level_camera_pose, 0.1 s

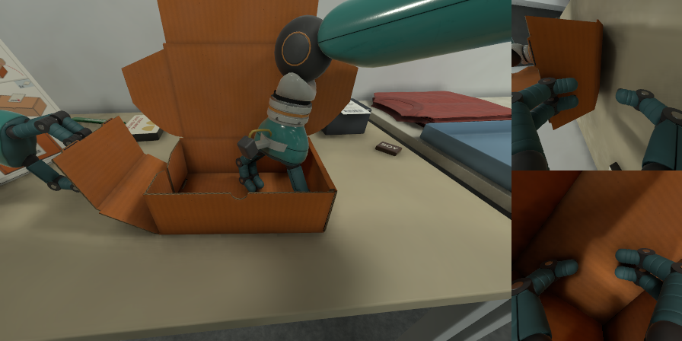R 20 255 278, -17 98 -7, -72 -7 69, 42, tips 0 -31 129, 12 29 130, -12 29 130. L -270 186 279, 89 45 1, -45 89 0, 43, tips 0 31 130, 12 -29 131, -12 -29 131. Base. Head 0 35. Camera 259, 0 57 82, 100 0 0
R505564319483598493428493569042t500500500i500500500m500500500 L433547320589545501455589500043t500500500i500500500m500500500 B500500500 E500500

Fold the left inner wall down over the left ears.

R505566319482598494428491569045t500498504m500501500 L436547320589545501455589500043t500501500
